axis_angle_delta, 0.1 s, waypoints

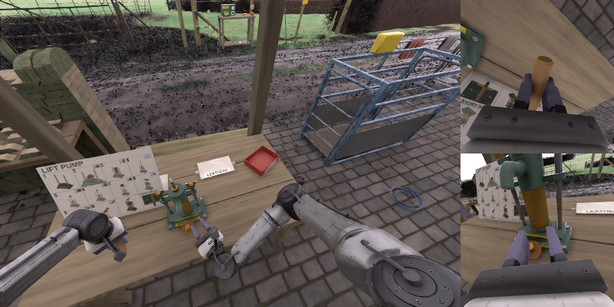R 466 -102 857, 100 0 0, 0 -100 0, 32. L 597 140 891, 0 0 -100, -2 100 0, 22. Base. Camera 219 -52 1521, 50 -45 -74, -66 -75 0

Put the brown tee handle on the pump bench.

right position: 0.0 0.0 0.0; rotation: -0.83 0.35 -0.44 0.5
left position: 0.2 3.4 -4.8; rotation: 0.01 -0.05 -1.00 2.1; gripper: 0.0
base: 0.0 0.0 0.0
